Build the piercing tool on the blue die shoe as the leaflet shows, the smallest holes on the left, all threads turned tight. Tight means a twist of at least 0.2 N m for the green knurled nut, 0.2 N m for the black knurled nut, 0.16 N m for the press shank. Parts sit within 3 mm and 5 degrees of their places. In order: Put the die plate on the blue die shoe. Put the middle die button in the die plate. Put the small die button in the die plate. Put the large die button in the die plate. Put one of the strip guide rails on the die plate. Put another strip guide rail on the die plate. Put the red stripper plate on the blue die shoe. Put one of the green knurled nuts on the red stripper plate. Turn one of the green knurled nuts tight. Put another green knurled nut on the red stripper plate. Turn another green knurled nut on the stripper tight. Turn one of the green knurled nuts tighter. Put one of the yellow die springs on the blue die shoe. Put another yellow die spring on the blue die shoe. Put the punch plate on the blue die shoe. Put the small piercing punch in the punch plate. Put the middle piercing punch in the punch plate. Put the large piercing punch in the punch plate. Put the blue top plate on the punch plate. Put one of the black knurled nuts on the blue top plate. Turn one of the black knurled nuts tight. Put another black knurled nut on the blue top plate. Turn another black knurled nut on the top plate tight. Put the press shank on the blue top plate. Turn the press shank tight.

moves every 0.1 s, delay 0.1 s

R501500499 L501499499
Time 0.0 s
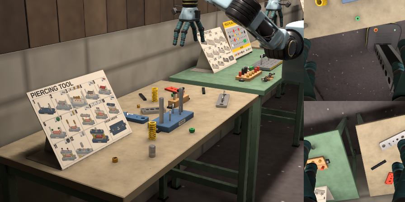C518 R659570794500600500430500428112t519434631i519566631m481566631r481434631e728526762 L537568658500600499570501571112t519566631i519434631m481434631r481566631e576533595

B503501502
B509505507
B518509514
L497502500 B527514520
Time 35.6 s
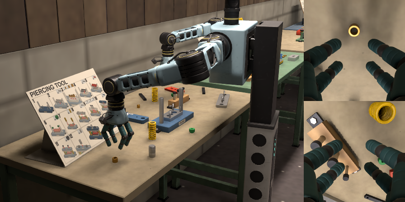C518 R519638768500600500457500590030t519477631i519523631m481523631r481477631e588573801 L466651593500600500416501554034t519526631i519475631m481475631r481526631e531573560

L500521497
L501526498
L501527498t500495500i500506500m500506500r500494500
L501522499t500489500i500512500m500512500r500488500
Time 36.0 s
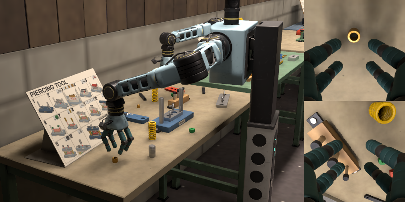C518 R519638768500600500457500590030t519477631i519523631m481523631r481477631e588573801 L466656593500600500416500554034t519526631i519475631m481475631r481526631e530574561

L501516500t500493500i500506500m500506500r500494500
Lt500495499i500509498m500508498r500491498
Lt500489496i500518493m500517493r500483493
Lt500483493i500526488m500525488r500475488
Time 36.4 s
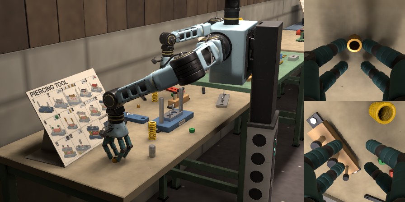C518 R519638768500600500457500590030t519477631i519523631m481523631r481477631e588573801 L466663592500600500416500554018t519517631i519483631m481483631r481517631e527574562

Li500525488
Lt500483493i500525487m500515492r500485492
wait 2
L501498500
L501493500
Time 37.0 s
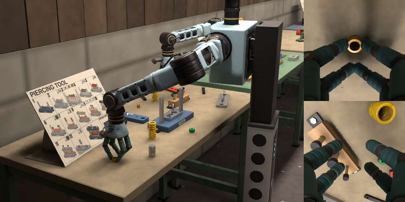C518 R519638768500600500457500590030t519477631i519523631m481523631r481477631e588573801 L466664592500600500416500554014t519516630i519485631m481495627r481506627e527574562

L501484502
L505469508500499500500
L509456516501497500500
L517445531501495500500
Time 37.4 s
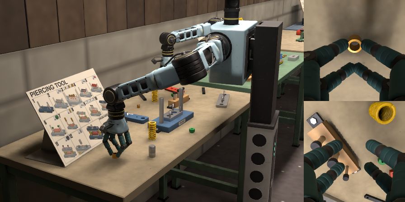C518 R519638768500600500457500590030t519477631i519523631m481523631r481477631e588573801 L466660593500600500416500554014t519516630i519485631m481495627r481506627e529574561

L524439544502493500500i500525488m500514493r500486493
L530437556503490500500
L533436562504488499500
L535437565504487499500
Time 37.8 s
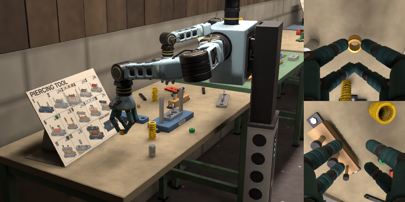C518 R519638768500600500457500590030t519477631i519523631m481523631r481477631e588573801 L472641605498600502412498548014t519515630i519485631m481495627r481506627e534572559

L536440566505486499500t500485494i500524488m500513493r500487493
L536451566505486499500
L536463566505486498500t500486494i500523489m500512493r500488493
L536478566505486498500e460493520
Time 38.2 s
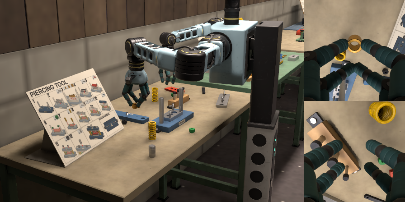C518 R519638768500600500457500590030t519477631i519523631m481523631r481477631e587573801 L484621629497600507405495532014t519515630i519485631m481495627r481506627e529571561

L536489566505486498500m500512494r500488494
L536496566505486498500
L536499566506486498500
Re500500501 L536500567506486498500e451483544
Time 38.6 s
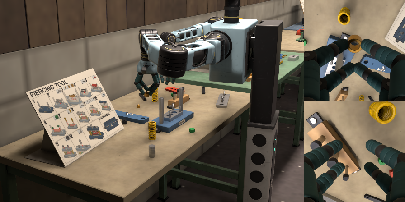C518 R519638768500600500457500590030t519477631i519523631m481523631r481477631e587572801 L494617647497599511402495518014t519515630i519485631m481495627r481506627e516570568

L536503567506486498500e452479552
L536512566505486498500
L536524565505486498500
L535538564505487498500
